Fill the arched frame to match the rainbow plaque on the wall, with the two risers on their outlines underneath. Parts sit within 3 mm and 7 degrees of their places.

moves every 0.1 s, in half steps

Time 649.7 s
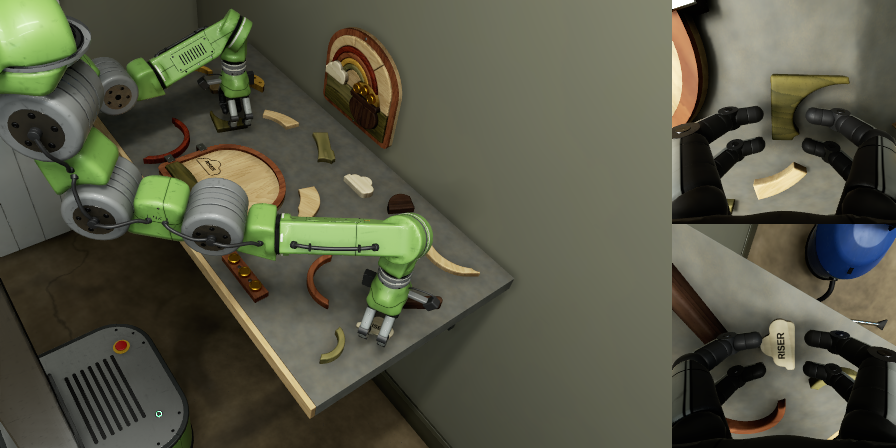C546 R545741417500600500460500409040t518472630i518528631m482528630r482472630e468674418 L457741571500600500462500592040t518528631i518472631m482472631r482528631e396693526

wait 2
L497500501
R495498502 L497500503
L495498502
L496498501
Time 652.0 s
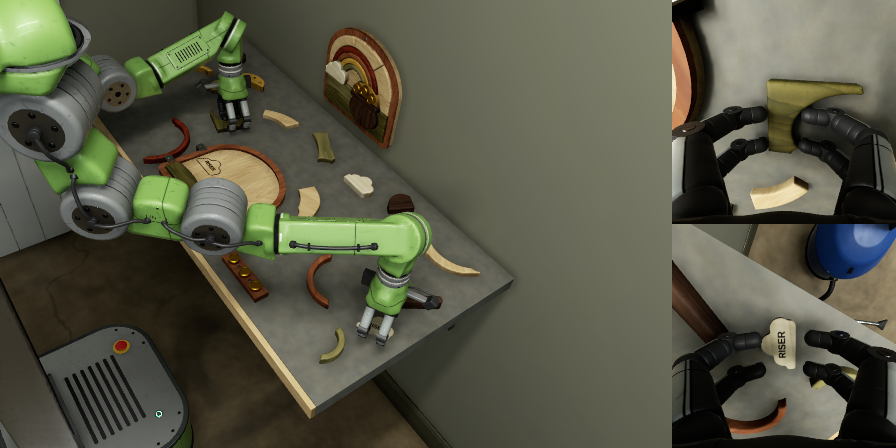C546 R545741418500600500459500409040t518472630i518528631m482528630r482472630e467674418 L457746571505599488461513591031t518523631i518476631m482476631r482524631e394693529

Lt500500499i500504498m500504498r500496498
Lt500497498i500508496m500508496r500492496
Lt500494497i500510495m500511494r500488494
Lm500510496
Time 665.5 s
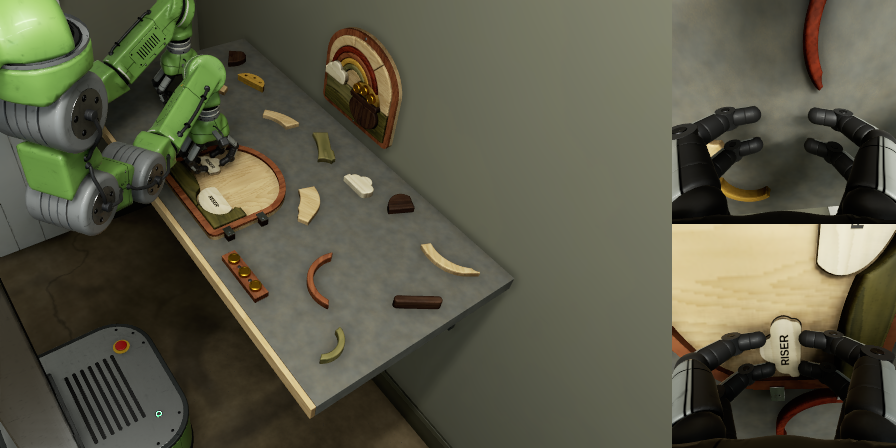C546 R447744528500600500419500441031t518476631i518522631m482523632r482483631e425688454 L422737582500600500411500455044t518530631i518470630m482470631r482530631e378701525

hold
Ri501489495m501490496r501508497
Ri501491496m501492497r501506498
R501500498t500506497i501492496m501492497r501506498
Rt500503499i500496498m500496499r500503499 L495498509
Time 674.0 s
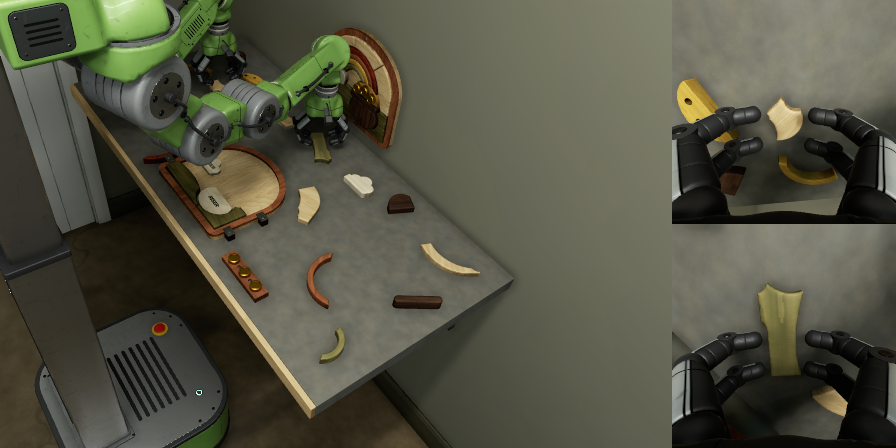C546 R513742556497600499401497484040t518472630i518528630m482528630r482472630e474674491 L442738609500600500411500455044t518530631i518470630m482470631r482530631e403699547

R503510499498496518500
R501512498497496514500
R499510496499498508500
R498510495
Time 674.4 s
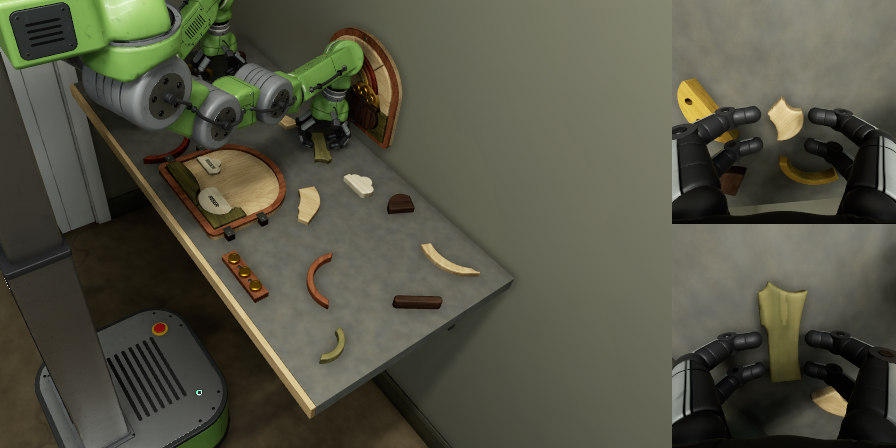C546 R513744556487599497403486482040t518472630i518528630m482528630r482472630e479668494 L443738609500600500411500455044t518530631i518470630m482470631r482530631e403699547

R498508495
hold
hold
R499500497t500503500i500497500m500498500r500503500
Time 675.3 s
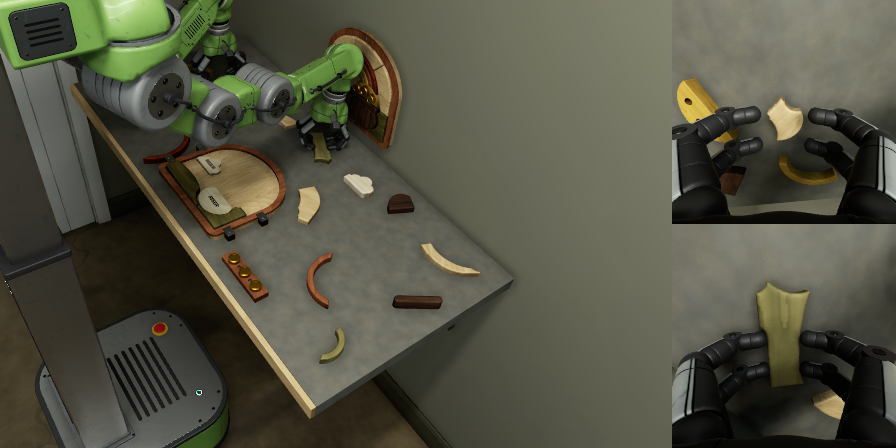C546 R513746556486599497403486482030t518477631i518523631m482523631r482477631e479668495 L443738609500600500411500455044t518530631i518470630m482470631r482530631e403699547

Rt500499499i500497498m500497498r500504498
Rt500502498i500493497m500493497r500508496
Rt500505497i500489495m500489495r500511494
Ri500491496r500511495
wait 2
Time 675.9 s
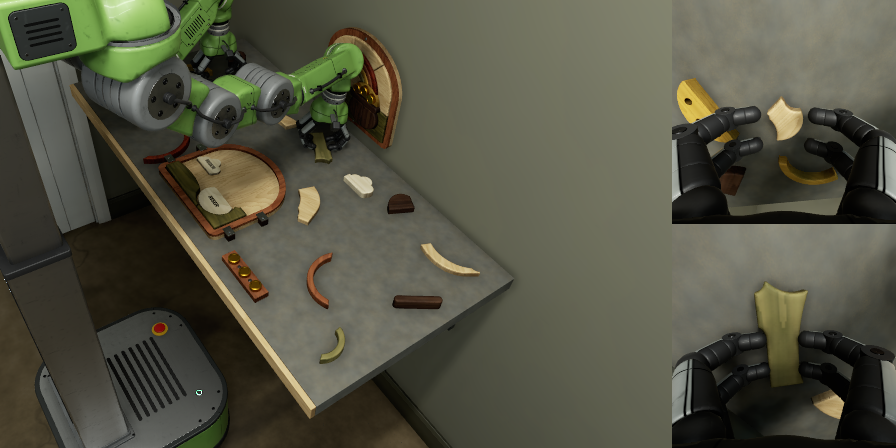C546 R513746556486599497403486482029t518476630i518521630m482523630r482477630e479668495 L443738609500600500411500455044t518530631i518470630m482470631r482530631e403699547

R499490496
R499482496
R499476496499500502500
R498474495501500504500
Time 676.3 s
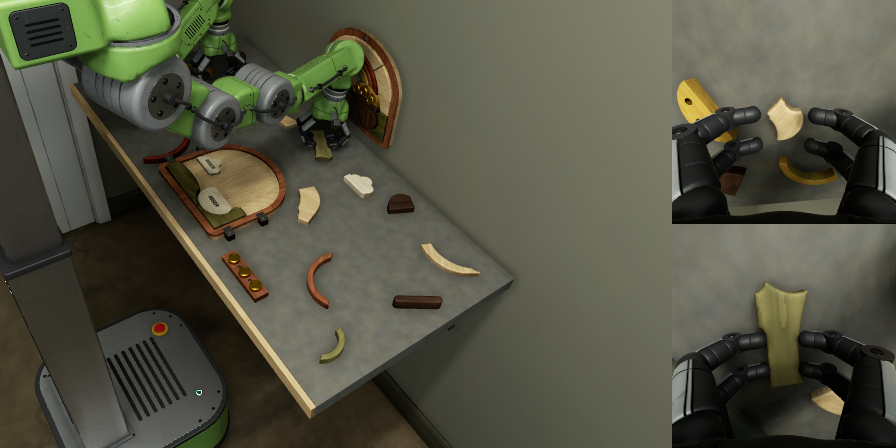C546 R513743556486599497403485482029t518476630i518521630m482523630r482477630e479668494 L443738609500600500411500455044t518530631i518470630m482470631r482530631e403699547

R490474492501498504500
R477476486499496502500
R454474475500492500500
R432474464500488500500
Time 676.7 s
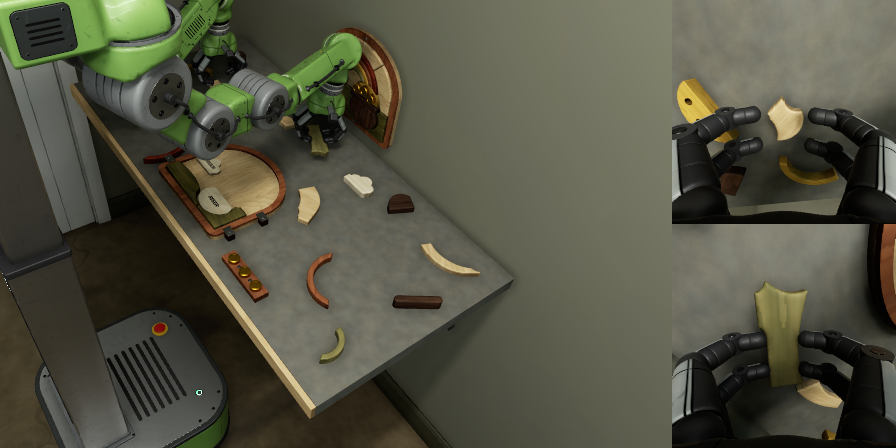C546 R510739554484599497403484480029t518476630i518521630m482523630r482477630e476671490 L443738609500600500411500455044t518530631i518470630m482470631r482530631e403699547

R409482451500484500500
R391492443497480501500
R381500439497478501500
R383500440499478502500
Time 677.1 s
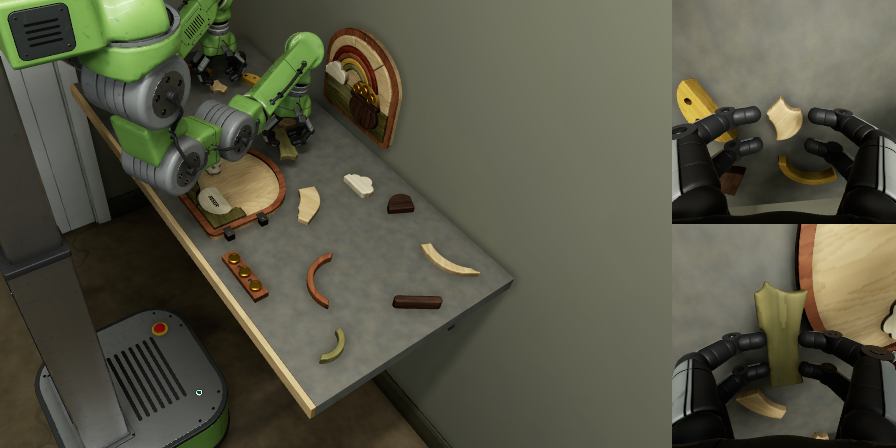C546 R486736543486599495407485466029t518476630i518521630m482523630r482477630e461681477 L442738609500600500411500455044t518530631i518470630m482470631r482530631e403699548

R383500440499478502500
R383500440497478501500e442512435
R383502440497480501500e449506435 Le500496500
R385502441497480503500
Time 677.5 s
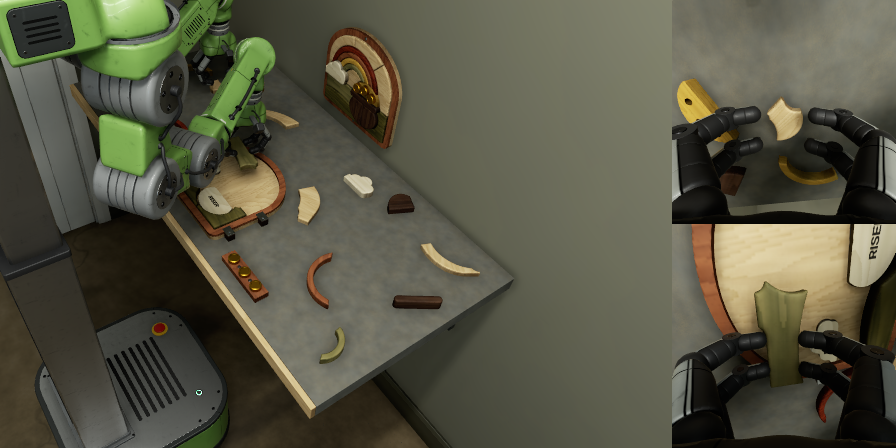C546 R461736530487599493414485452029t518476630i518521630m482523630r482477630e447685461 L443738609500600500411500455044t518530631i518470630m482470631r482530631e403699548

R398502447497482503500
R415502458499484502500
R441510469499488502500
R464518481499492502500
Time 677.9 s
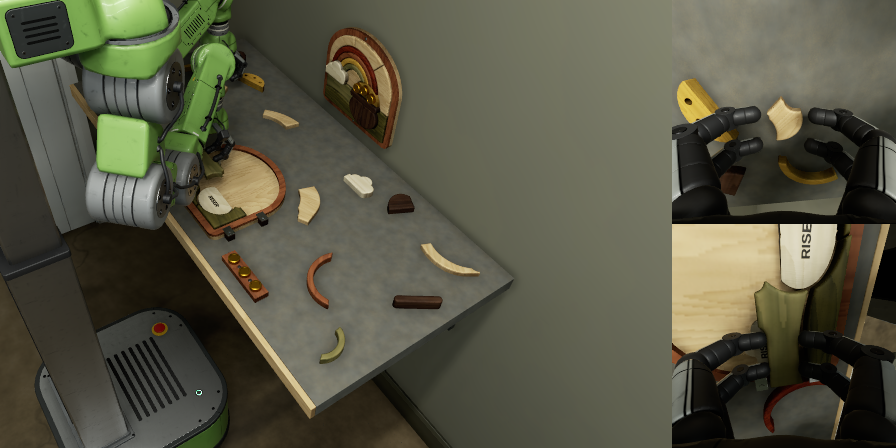C546 R444736522487599491420485443029t518476630i518521630m482523630r482477630e442687451 L442738609500600500411500455044t518530631i518470630m482470631r482530631e403699548

R482514490
hold
hold
hold
R499500497 L499500497
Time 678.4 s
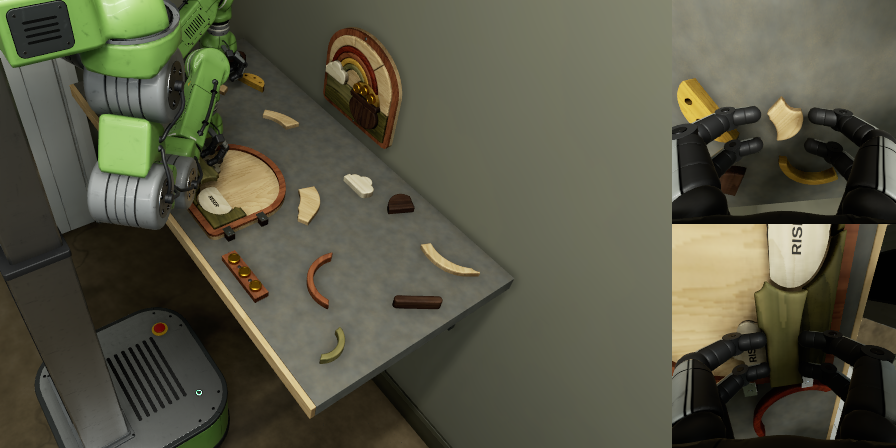C546 R441738520487599490421484441029t518476630i518521630m482523630r482477630e441688450 L443738609500600500411500455044t518530631i518470630m482470631r482530631e403699548

R499502497 L497504497
R501502498 L494508498500498500500
R501502498 L494508498
R501502498 L494508498
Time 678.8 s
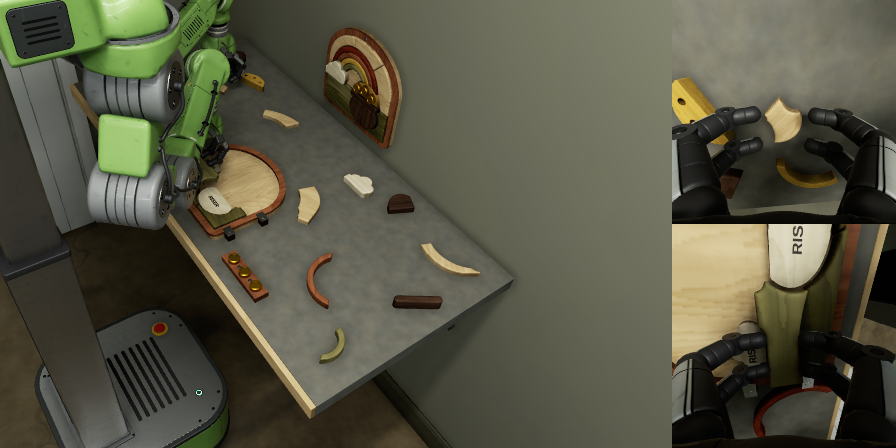C546 R441739520487599490421484441029t518476630i518521630m482523630r482477630e441688450 L442740609500600500411500454044t518530631i518470630m482470631r482530631e402699547

R499502497 L495510496
R499502497 L497510497
R499502497 L497508497
R501502498 L499508497
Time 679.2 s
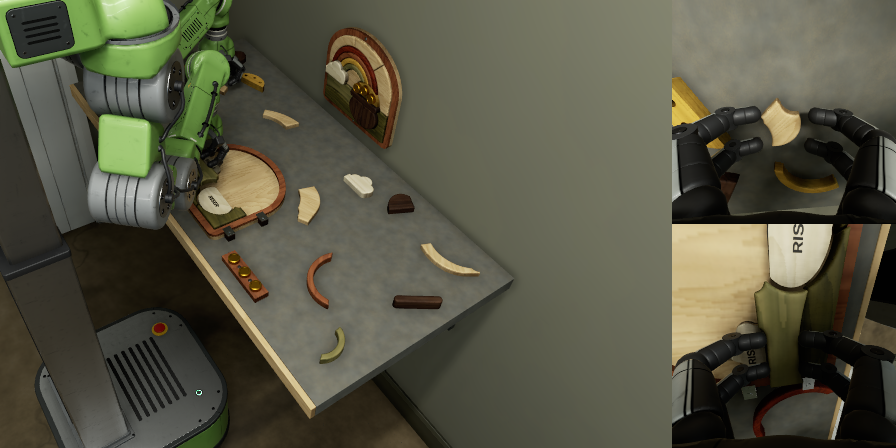C546 R441740520487599490421484441029t518476630i518521630m482523630r482477630e441688450 L441742609500600500411500454044t518530631i518470630m482470631r482530631e401700546

L499510497
R499502497 L499510497
R499502497 L499510497
R499502497 L499508497
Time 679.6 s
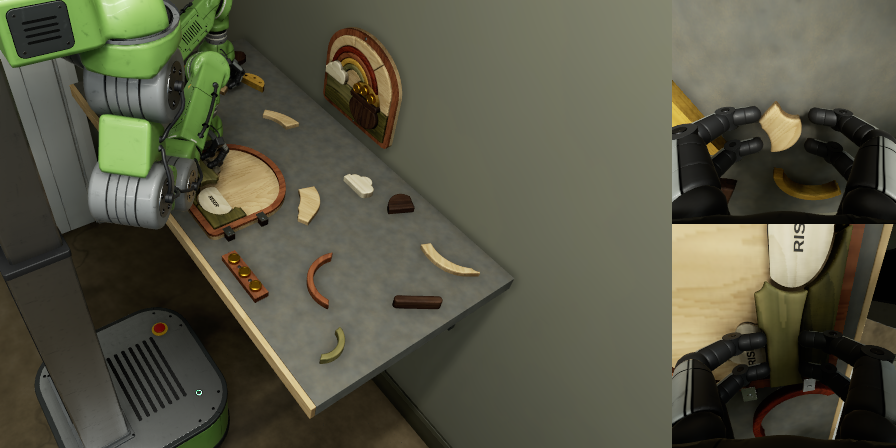C546 R441740520487599490421484441029t518476630i518521630m482523630r482477630e441689450 L441745609500600500411500454044t518530631i518470630m482470631r482530631e401701546

R501502498 L499506497t500494500i500505500m500505500r500495500
R501506496
R499508496 Lm500505500r500495500
R499506497 Lt500497500i500505500m500505500r500495500
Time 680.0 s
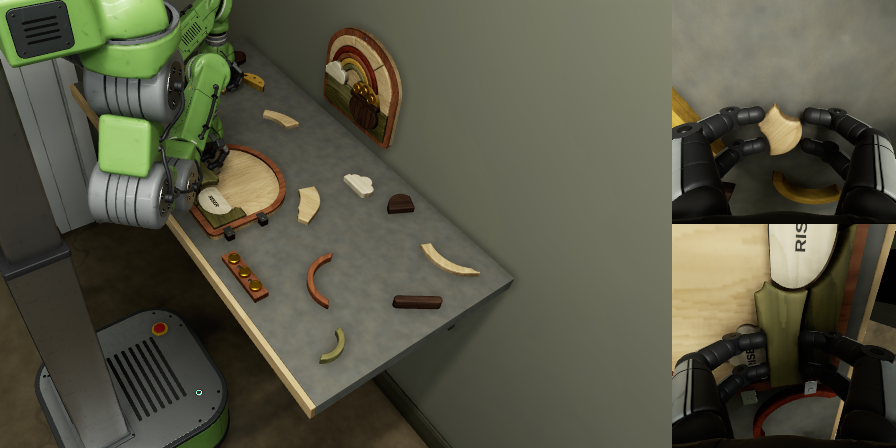C546 R441742520487599490421483441029t518476630i518521630m482523630r482477630e441689450 L441746609500600500411500454034t518525631i518474630m482474630r482526631e401701546

R499502497 Li500505500m500505500r500495500
R497502497 Lm500505500r500495500
R495500496500498500500 Lt500498500i500499500m500500499r500499500
R492500497 Lt500497500i500499500m500500499r500499499
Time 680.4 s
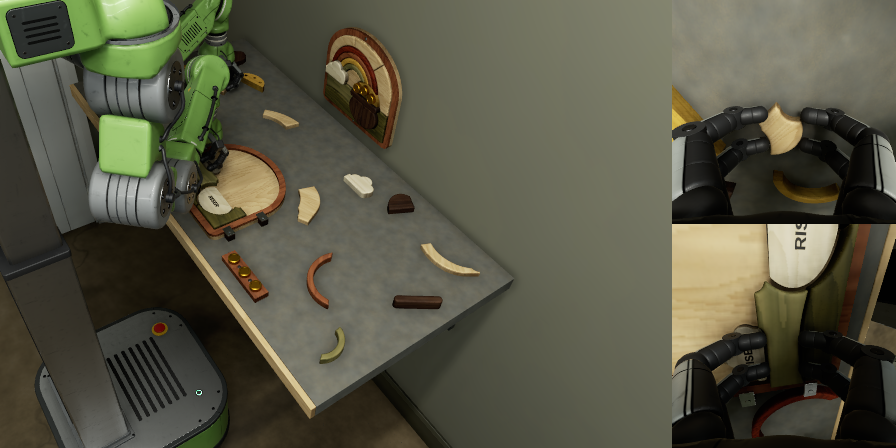C546 R441742520487599490421484441029t518476630i518521630m482523630r482477630e441690450 L441745609500600500411500454030t518523631i518477631m482477631r482524632e401701546

Lt500496500
hold
Lt500497500
Lt500497500
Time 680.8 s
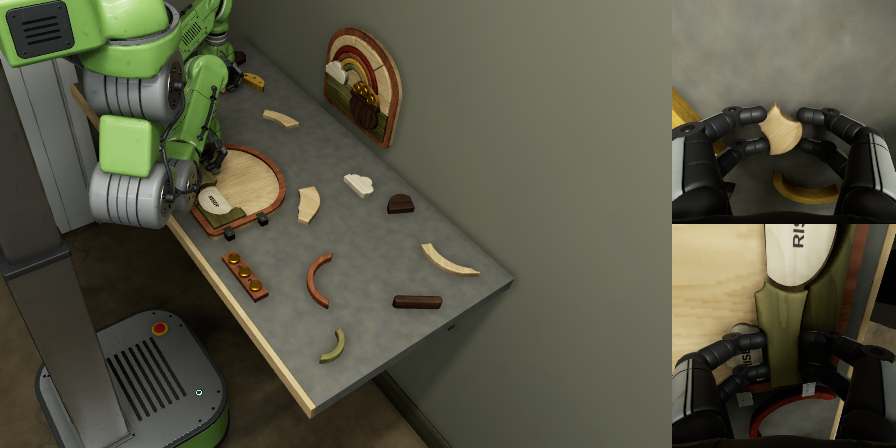C546 R440742520487599490422483440029t518477630i518521630m482523630r482477630e441690450 L441746609500600500411500454027t518519631i518476631m482476630r482524631e401701546

R499500497m500489494r500510496
hold
Lt500498499
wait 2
Lt500499500
L498500499
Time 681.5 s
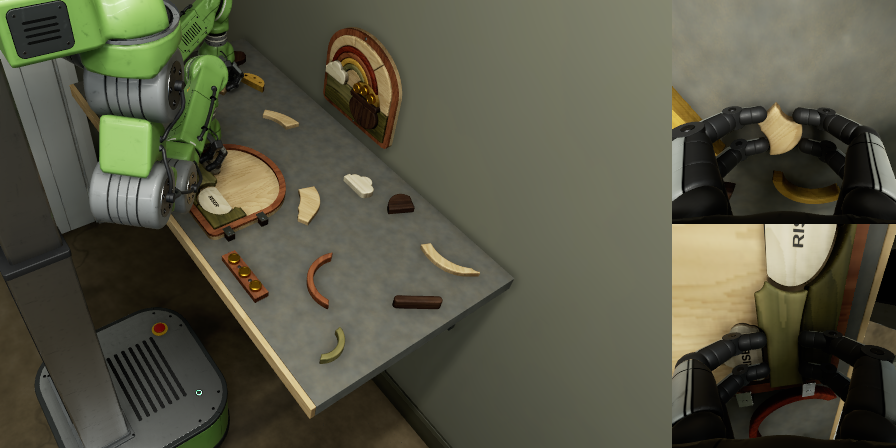C546 R440742520487599490422483440029t518476630i518521630m482523630r482477630e441690450 L441746609500600500411500454023t518515630i518476631m482476630r482524631e401701546

hold
Lt500499500
hold
Lt500503500i500502499m500501500r500498499
Lt500501499i500506498m500505498r500495498
Lt500498497i500510496m500509496r500491496
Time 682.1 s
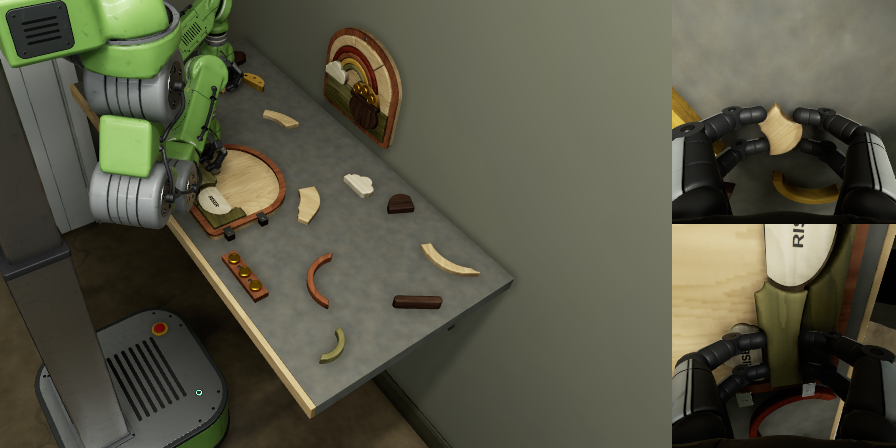C546 R440742520487599490422483440029t518476630i518521630m482523630r482477630e441690450 L441746609500600500411500454024t518516630i518476631m482476630r482524631e401701546

Lt500496497i500512495m500511496r500488495
Li500511495r500488495
hold
hold
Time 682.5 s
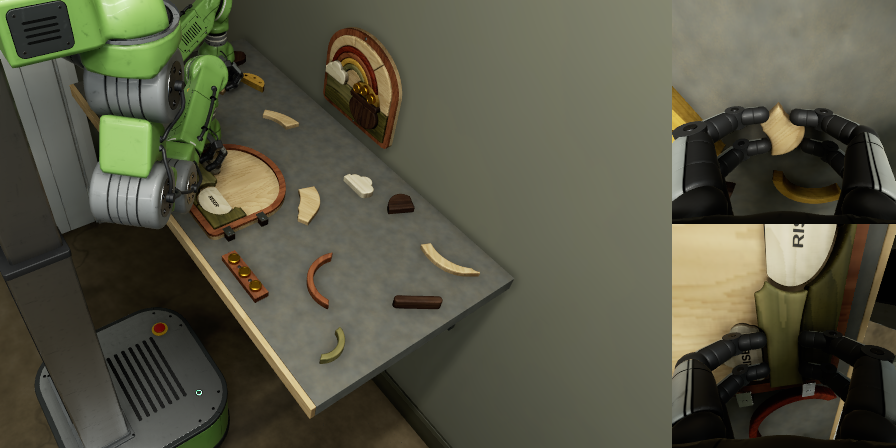C546 R440742520487599490422483440029t518476630i518521630m482523630r482477630e441690450 L441746609500600500411500454018t518512627i518478630m482479630r482526631e401701546

Li500509496
Rt500503499i500494498m500493497r500507498 L499498497
Rt500501500i500499500m500498500r500502500 L499496497
Rt500499500i500501500m500501500r500499500 L499494497
Rt500498500i500502500m500502500r500498500 L501488498
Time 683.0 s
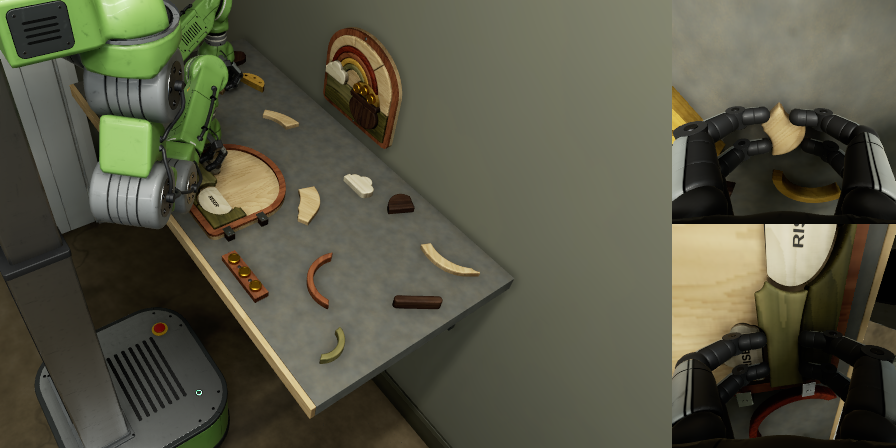C546 R440742520487599490422483440029t518476630i518522630m482523630r482477631e441690450 L441745609500600500411500454017t518512627i518479630m482480630r482527632e401701546

Rt500497500i500503500m500503500r500498500 L501482498
R499498497r500498500 L499478497
R499494497503500497500 L502476494
R499488496508500490500i500502500 L509476486500508500500
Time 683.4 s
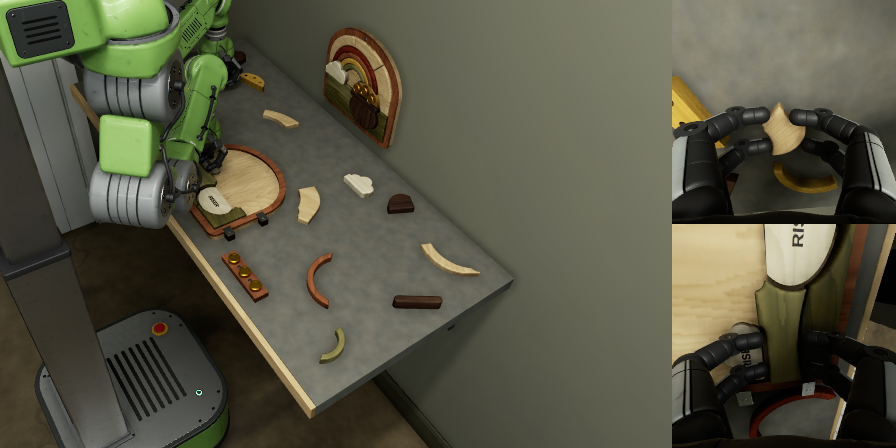C546 R440742520487599490422484440034t518474630i518524630m482526630r482475631e441690449 L441742609500600500411500454017t518512627i518479630m482480630r482527632e401700546

R502482494512500485500 L517476474500520500500
R509478493512504483500t500500501 L533474454500536500500
R522476491512508485500t500497501i500504501m500503501r500497500 L545474431500554500500
R546468484507514492500t500493503i500509504m500509504r500491504 L556484407500570500500r500485494
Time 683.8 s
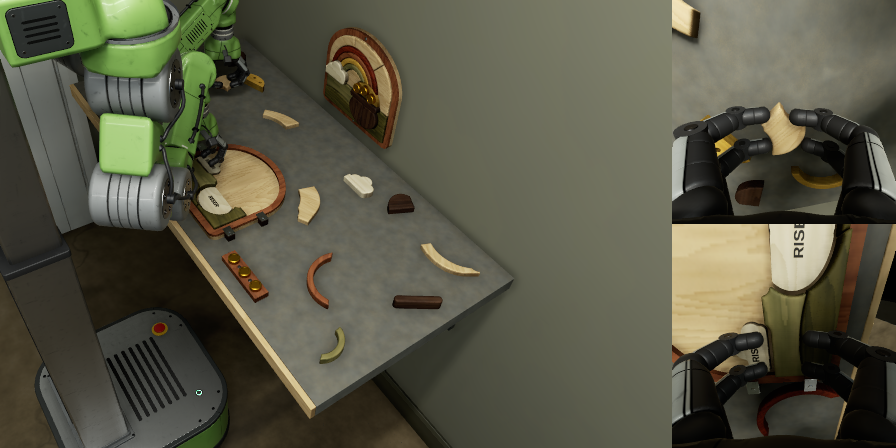C546 R442738519499600499419499442037t518473631i518526630m482526630r482474631e440690444 L447736600500600500402500479017t518512627i518479630m482480630r482527632e403700543

R571466480501520496500t500490509i500514512m500514512r500486512 L559494387500582500500
R593480476500526500500t500485515i500516515m500516515r500484515 L549498377500588500500
R607494472500530500500 L538500373498588499500
R612498470498532499500 L529500370498588499500
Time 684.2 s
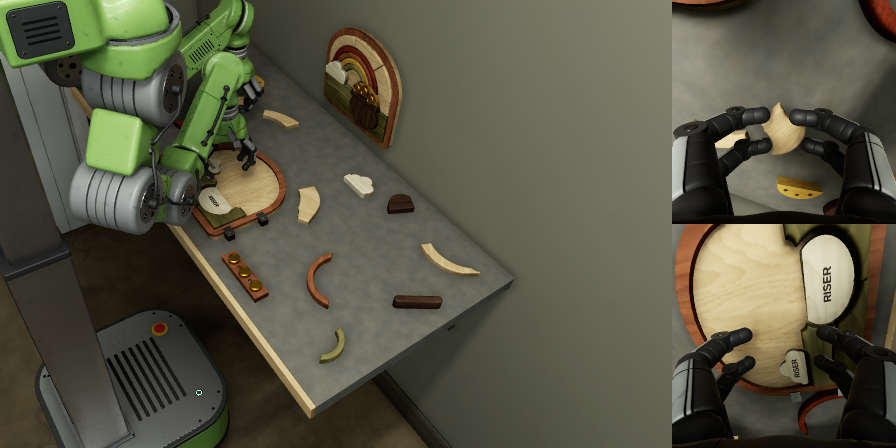C546 R461733514499600501409500458070t518457644i518544645m482544645r482456645e442688442 L458736575500600501409500541017t518512627i518479630m482480630r482527632e401701530

R614498472499532497500i500501502m500501502r500499502 L519500369498588499500
R614500472499532497500 L508500367498588499500
R612500471499534497500 L500500368497588501500
R614500470501534498500t500499500 L493500368497588501500
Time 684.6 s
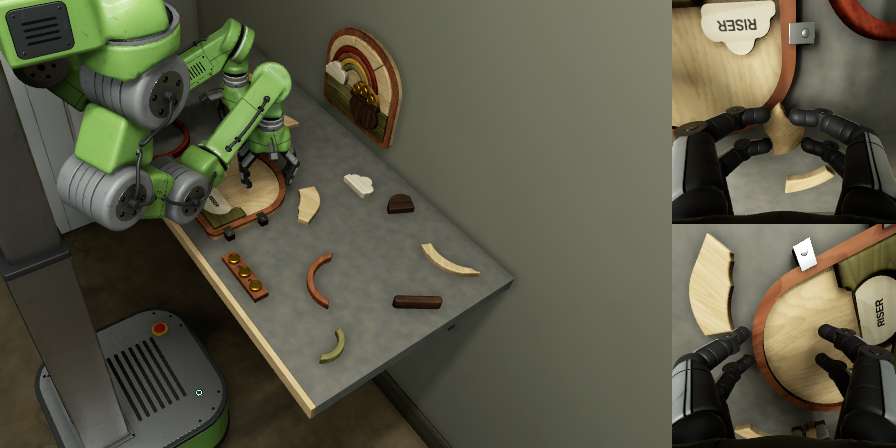C546 R486733508499600500402499481073t518456646i518545647m482545647r482455647e446688445 L461735547500600501453499588017t518512627i518479629m482480630r482527632e394700520

R610500471501532498500 L487500373498584499500
R596504474499526497500 L483500390498574499500
R576508482499522497500 L482504411497560501500
R551518488499516497500 L487514440497542501500
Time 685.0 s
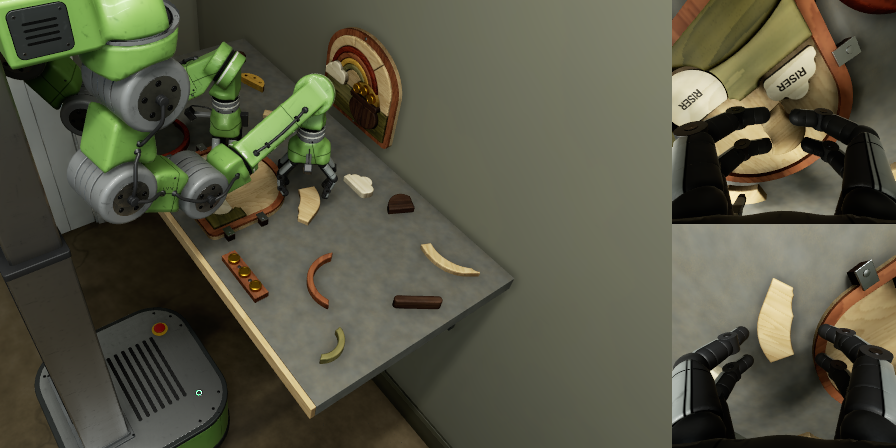C546 R507734503499600500400499501074t518455646i518545647m482545647r482455647e454688450 L458736523500600501507499600017t518512627i518479629m482480630r482527632e386700515

R530520494501510498500 L491520465498524499500
R514512496 L495512485498510499500
L498504495
hold
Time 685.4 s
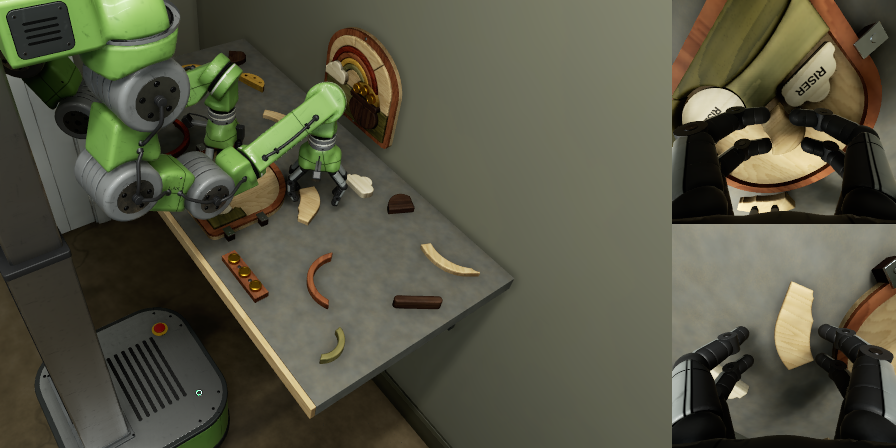C546 R511737502500600500400500506074t518455646i518545647m482545647r482455647e456689450 L457739518500600500518500598017t518512627i518479629m482480630r482527632e384701515

hold
hold
hold
R497500501 L497500501
R497500503
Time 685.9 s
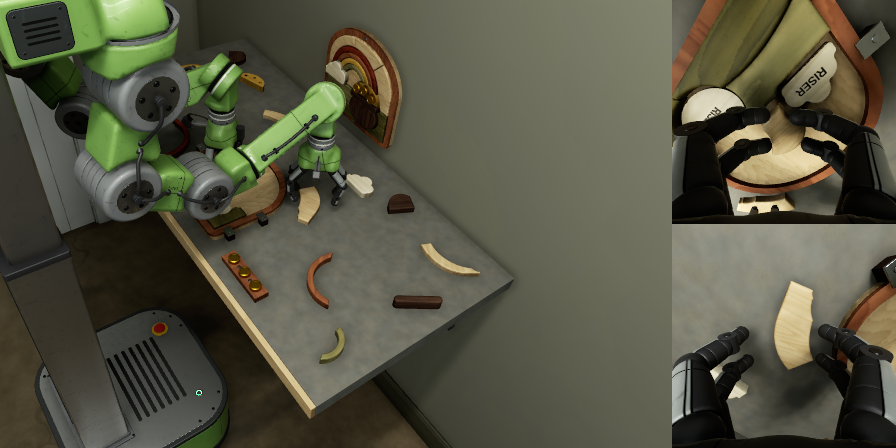C546 R511737502500600500400500506074t518455646i518545647m482545647r482455647e456689450 L457739518500600500518500598017t518512627i518479629m482480630r482527632e384701515

hold
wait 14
L499500497
L497502497
L495506496
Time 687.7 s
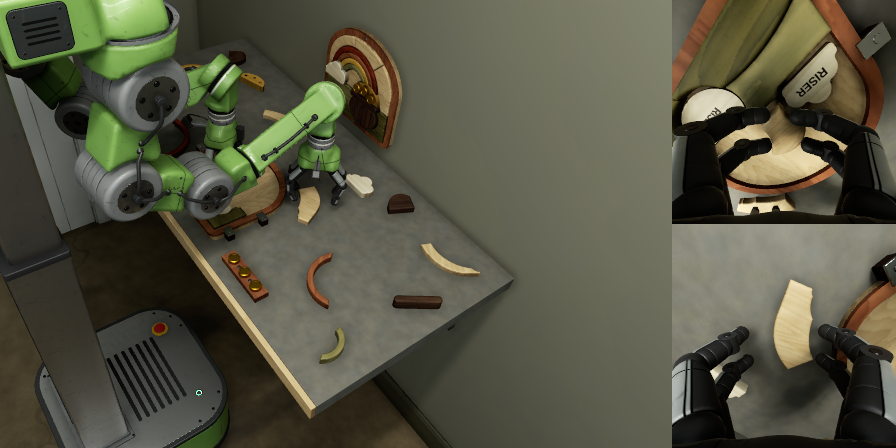C546 R511737503500600500400500506074t518455646i518545647m482545647r482455647e456689450 L457739518500600500518500598017t518512627i518479629m482480630r482527632e384701515

L497510497e496500501
L498510499e497500501
R498498499 L498510499e497502501
L498508499e496504501
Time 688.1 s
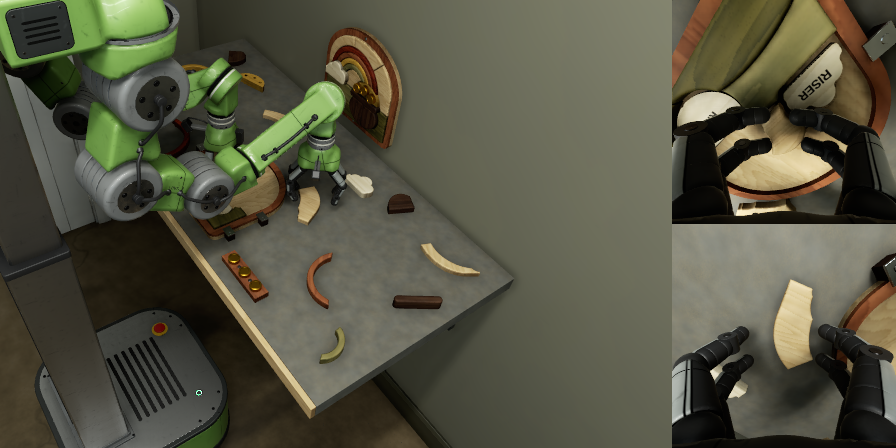C546 R511737503500600500400500506074t518455646i518545647m482545647r482455647e456689450 L457741518500600500518500598017t518512627i518479629m482480630r482527632e383702515

L496504499e496500501
hold
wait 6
L498500499
hold
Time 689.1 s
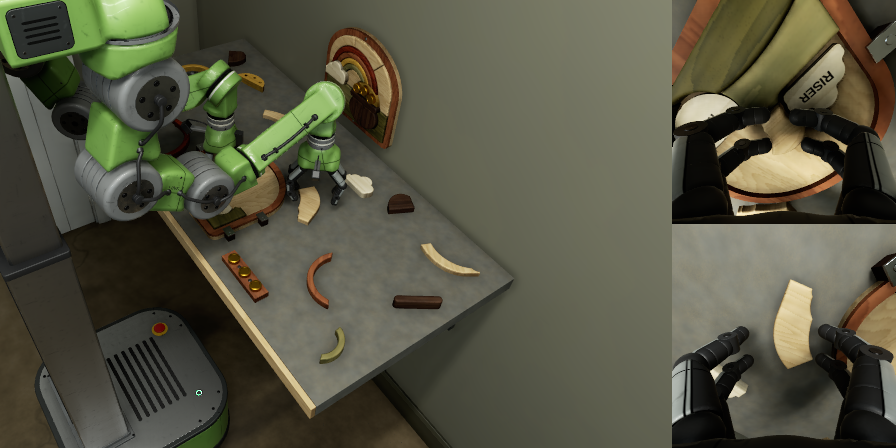C546 R511737503500600500400500506074t518455646i518545647m482545647r482455647e456689450 L456742518500600500518500598017t518512627i518479629m482480630r482527632e383702515

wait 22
R499502497
R498504495
R498508495
R498512495
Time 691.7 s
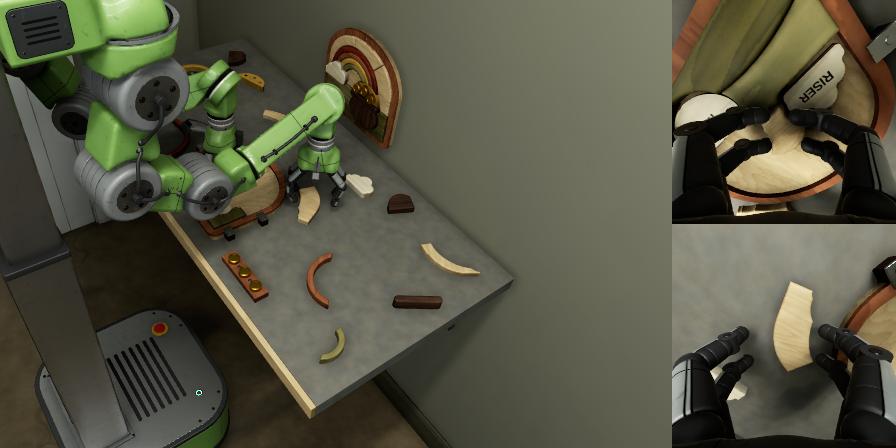C546 R511738502500600500400500506074t518455646i518545647m482545647r482455647e456689450 L456742518500600500518500598017t518512627i518479629m482480630r482527632e383702515

R499516497
R498518499
R498518499
R499514497
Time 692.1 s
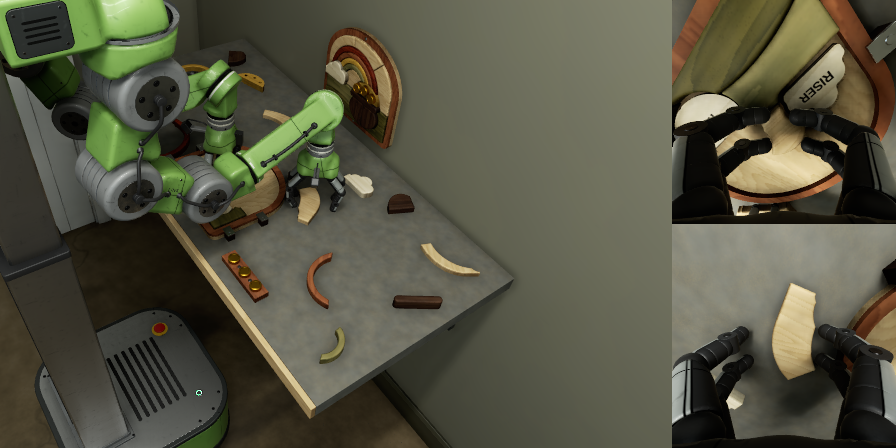C546 R511742502500600500400500506074t518455646i518545647m482545647r482455647e455691450 L456742518500600500518500598017t518512627i518479629m482480630r482527632e383702515

R501506498
R504502499
R509500499
R516500497
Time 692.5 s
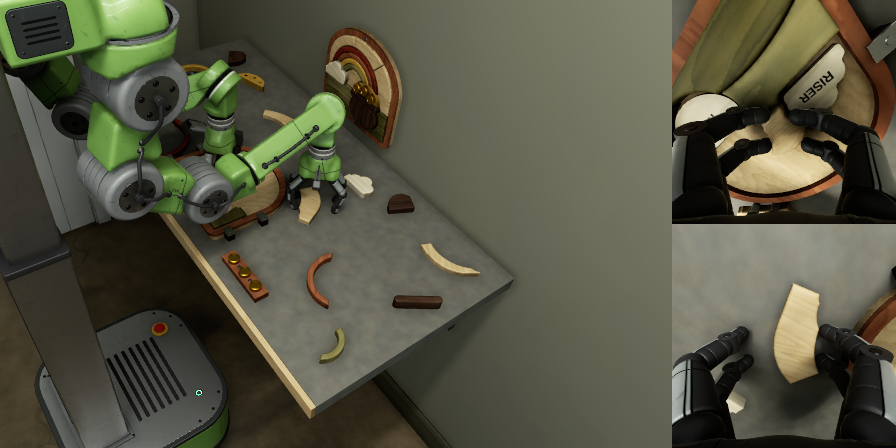C546 R512743502500600500400500506074t518455646i518545647m482545647r482455647e456691450 L456742518500600500518500598017t518512627i518479629m482480630r482527632e383702515

R518500498
R516500497
R507496498
R500492500t500503498i500497498m500497498r500502497
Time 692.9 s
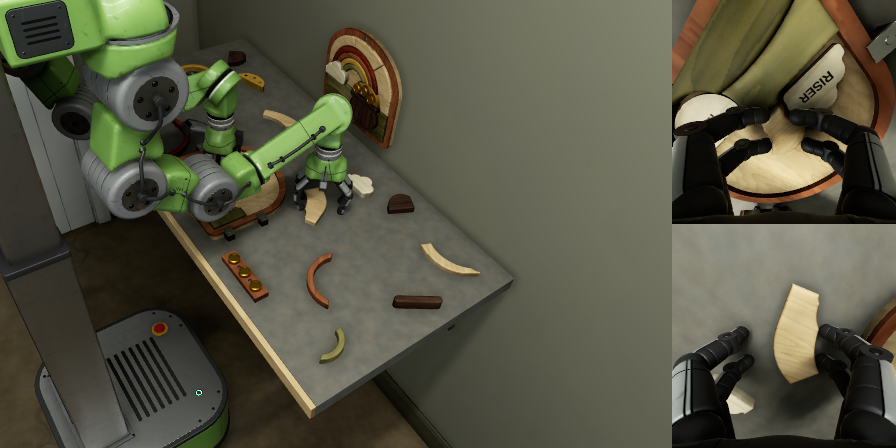C546 R515743501500600500400500506074t518455646i518545647m482545647r482456647e458691451 L456742518500600500518500598017t518512627i518479629m482480630r482527632e383702515

R497482501t500505494i500492490m500492490r500505494
R496472499t500506494i500494494m500495494r500505494
R494466500t500505493i500496493m500496493r500504493
R492464499t500504494i500497494m500497494r500504493
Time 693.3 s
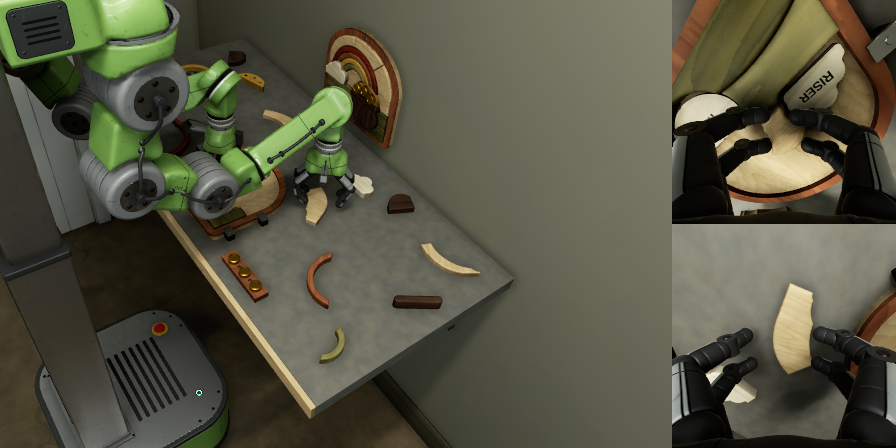C546 R515739502500600500400500506061t518461641i518538640m482538640r482461641e458689451 L456742518500600500518500598017t518512627i518479629m482480630r482527632e383702515

R489478500i500497495m500497495
R487498502t500502498i500499500m500499500r500501500
R487520502t500501503i500496500m500496500r500504500
R489530500t500499501i500500499m500500499r500501499
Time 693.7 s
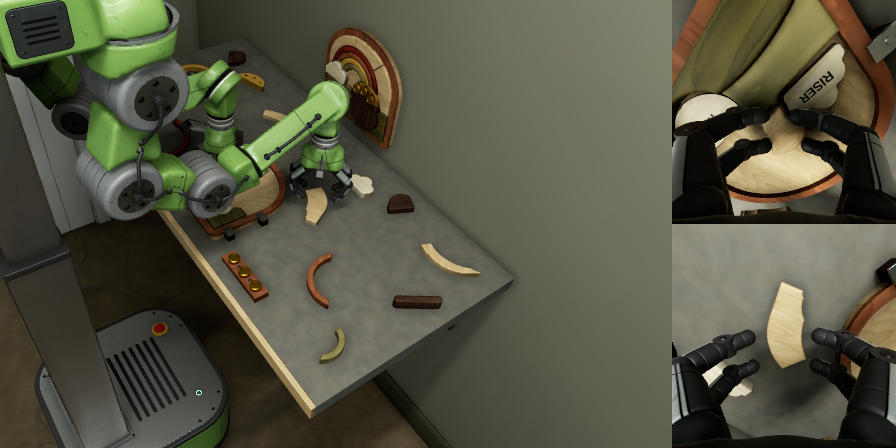C546 R513736502500600500400500506055t518464636i518535636m482536636r482464636e457689451 L456742518500600500518500598017t518512627i518479629m482480630r482527632e383702515

R496520501t500501500i500499499m500499499r500501499
Rt500504498i500495498m500495498r500505498
Rt500501498i500501500m500501500r500499500
Ri500502500r500498499
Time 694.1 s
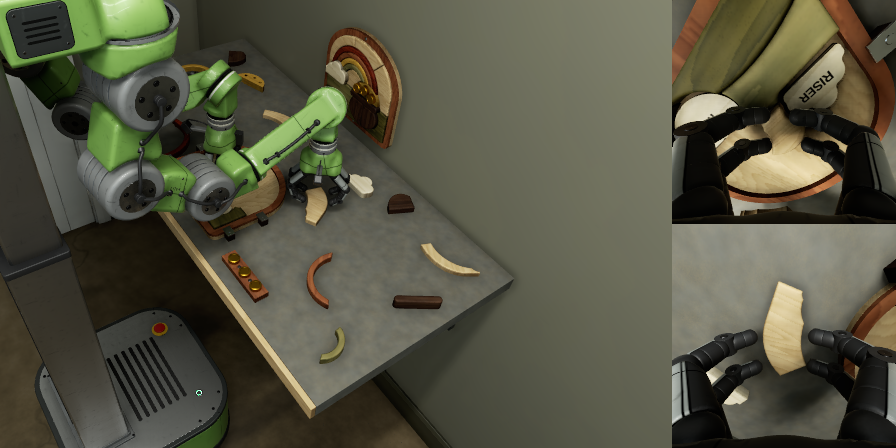C546 R512740502500600500400500506050t518466636i518532635m482532635r482468635e456690450 L456742518500600500518500598017t518512627i518479629m482480630r482527632e383702515

Rt500498499r500497500
Rm500502500
hold
hold
R498504499499500491500
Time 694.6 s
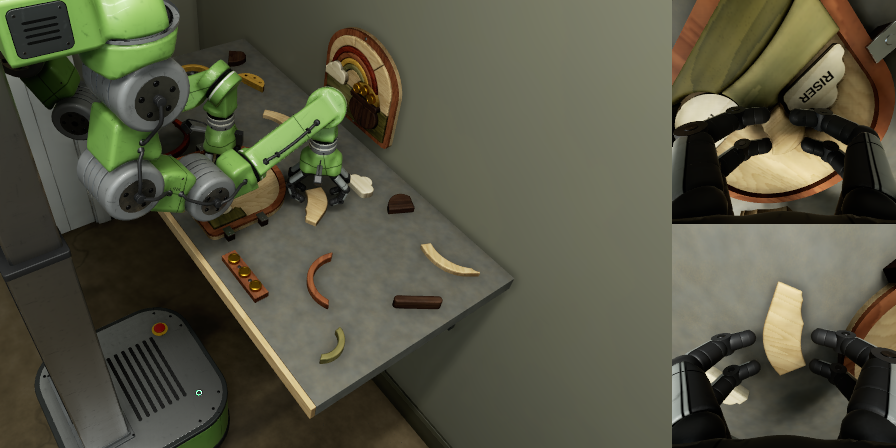C546 R512740502500600500400500506054t518465635i518535635m482535635r482465635e456690450 L456742518500600500518500598017t518512627i518479629m482480630r482527632e383702515

R498508499498500482500
R499514497499498485500
R501514498501498492500
R498516499
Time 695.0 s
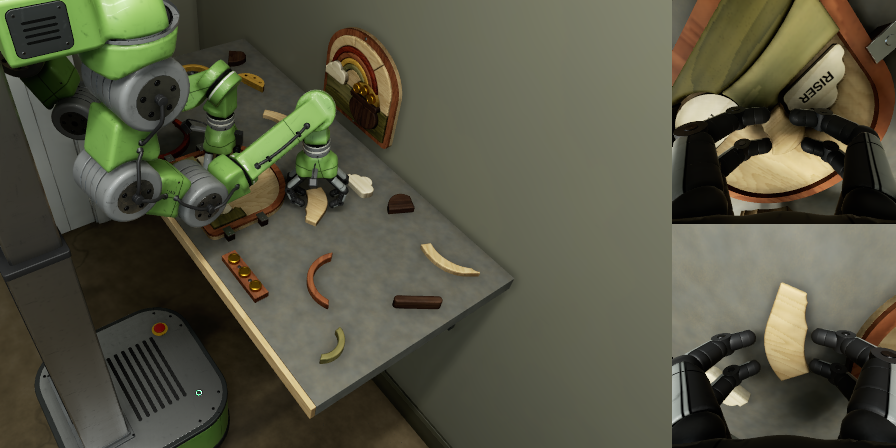C546 R513743502509600499401509505054t518465635i518535635m482535635r482465635e453693448 L456742518500600500518500598017t518512627i518479629m482480630r482527632e383702515

R498514499501500498500
R498510499
R500504500t500502497i500497496m500497496r500502496
R498502499t500503498i500498499m500498499r500502499
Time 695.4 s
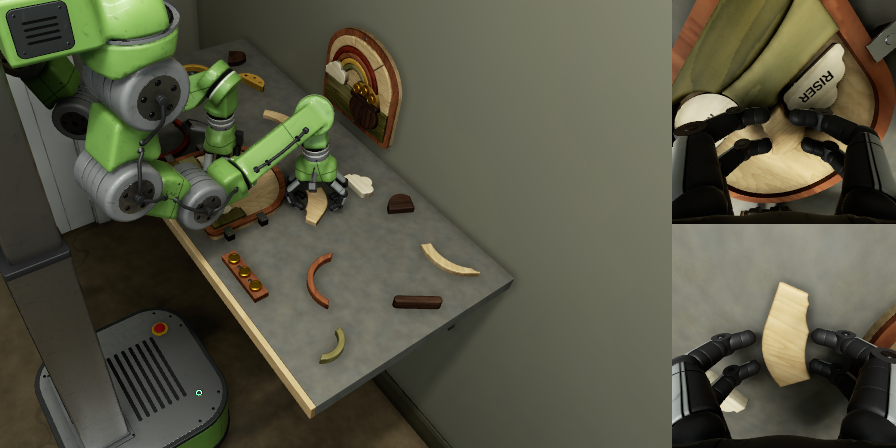C546 R513745502510599500401510505053t518465635i518534634m482534634r482466634e453694448 L456742518500600500518500598017t518512627i518479629m482480630r482527632e383702515

R498504499t500505498i500494499m500494499r500506499
R498504499t500502498i500501500m500501500r500499500
R498502499t500501501i500496498m500496498r500504498
Rt500503501i500493497m500492497r500507497
